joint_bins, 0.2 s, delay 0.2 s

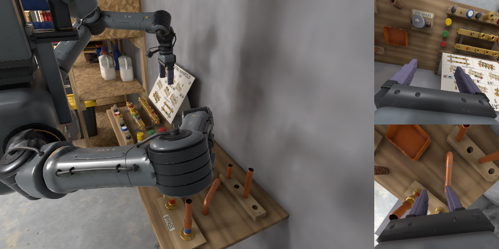R joints 113 43 -118 111 -59 8 -73, 498 -178 158, 14 19 -97, 78 -62 -1, 44. L joints 138 26 -139 75 -81 46 124, 561 312 364, 0 0 -100, 0 100 0, 94. Torso joints 738. Base. Camera 166 -733 767, 38 77 -51, 90 -43 2

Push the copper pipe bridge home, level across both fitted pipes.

117 108 123 95 123 138 127 120 128 128 128 128 128 128 128 255 128 128 128 128
